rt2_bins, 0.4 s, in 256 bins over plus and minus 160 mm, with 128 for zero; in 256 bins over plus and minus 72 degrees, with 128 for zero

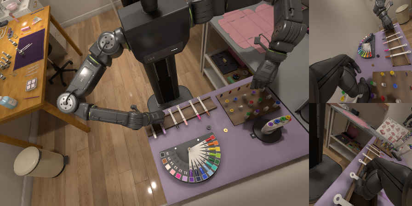R 316 -136 26, -18 -2 -98, -4 100 -1, 0, tips 14 29 91, 15 47 92, 5 36 58, -8 34 52, -18 33 47. L 417 282 210, 0 0 -100, -59 80 0, 7, tips 14 -25 91, 15 -53 92, 6 -36 63, -8 -34 55, -18 -33 50. Base. Camera 684 -107 809, -51 -2 -86, 30 93 -20

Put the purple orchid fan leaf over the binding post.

0 129 129 138 128 128 128 254 128 128 128 128 128 128 128 128 128 128 128 128 128 128 128 128 128 128 128 128 128 235 128 128 128 128 128 128 128 128 128 128 128 128 128 128 128 128 128 128
